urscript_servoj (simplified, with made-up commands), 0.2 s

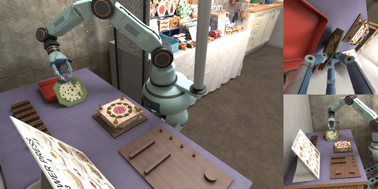R joints 43 35 79 40 92 -142, 426 -216 107, 4 70 -71, 4 71 70, 0, tips 0 -10 146, 6 4 146, -5 4 147. Torso joints 149. Base. Camera 690 650 560, -56 -62 -54, -75 66 1
servoj([0.7437, 0.6154, 1.3719, 0.6925, 1.6043, -2.4797])
rq_move(255)
set_thumb([0.000, -0.010, 0.146])
set_index([0.006, 0.004, 0.146])
set_middle([-0.005, 0.004, 0.147])
set_torso([0.149])
set_base([0.000, 0.000, 0.0000])

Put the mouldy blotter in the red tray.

servoj([0.7447, 0.5471, 1.3758, 0.7120, 1.6455, -2.4077])
set_thumb([0.000, -0.001, 0.142])
set_index([-0.004, -0.002, 0.139])
set_middle([0.006, -0.004, 0.139])
set_base([0.000, 0.000, -0.0001])
